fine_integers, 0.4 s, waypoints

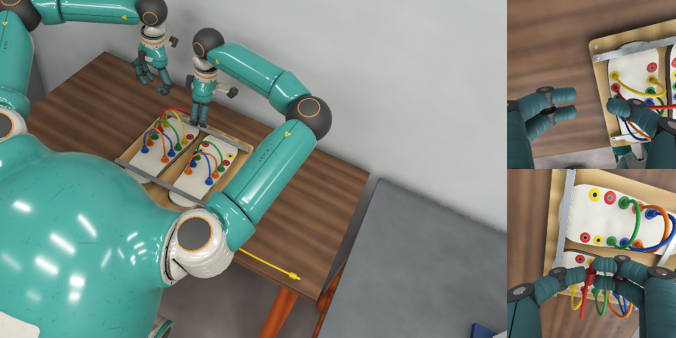R 484 -16 913, -2 0 -100, -96 -29 2, 5, tips 0 -14 130, 12 9 130, -12 8 131. L 514 152 918, 0 0 -100, -28 -96 0, 32, tips 0 25 130, 12 -24 130, -12 -24 131. Base. Camera -280 -398 1752, 62 17 -76, 43 -89 15
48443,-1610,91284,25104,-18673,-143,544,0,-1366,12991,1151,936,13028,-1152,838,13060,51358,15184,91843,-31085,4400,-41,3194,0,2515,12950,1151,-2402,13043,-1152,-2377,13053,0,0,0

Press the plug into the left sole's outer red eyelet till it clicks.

52490,1607,86706,29458,-12484,-3078,0,0,-772,12700,1151,501,12746,-1152,262,12754,51661,15858,91897,-31080,4312,-53,3218,0,2585,12953,1152,-2413,13035,-1152,-2352,13045,-8,-20,-2
